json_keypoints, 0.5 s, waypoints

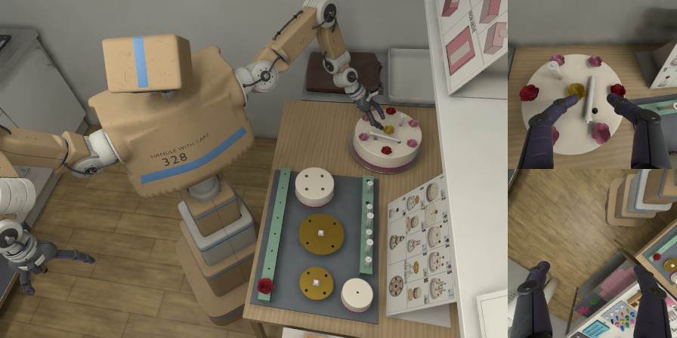R 307 -432 486, 0 0 -100, 0 100 0, 126, tips 0 -74 146, 0 74 147. L 156 705 181, 53 39 -75, 69 -71 12, 44, tips 0 30 146, 0 -30 147. Base. Camera 863 -104 1322, -55 20 -81, 48 87 -11
{"right": {"points": [307.1, -431.7, 606.3, 306.8, -504.8, 486.3, 306.8, -358.7, 486.3], "thumb": [0.0, -74.4, 146.1], "index": [0.0, 73.6, 146.7]}, "left": {"points": [92.5, 658.2, 271.5, 178.6, 682.5, 185.3, 134.4, 727.8, 177.6], "thumb": [0.0, 30.5, 145.9], "index": [0.0, -29.8, 146.7]}, "base": [0.0, 0.0, 0.000]}

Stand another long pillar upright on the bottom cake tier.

{"right": {"points": [307.1, -431.6, 605.8, 306.9, -504.6, 485.8, 307.0, -358.5, 485.8]}, "left": {"points": [87.2, 656.0, 255.2, 170.3, 678.2, 165.7, 131.8, 729.0, 165.3], "thumb": [0.0, 30.5, 146.2], "index": [0.0, -29.6, 146.8]}, "base": [0.3, -0.2, -0.001]}
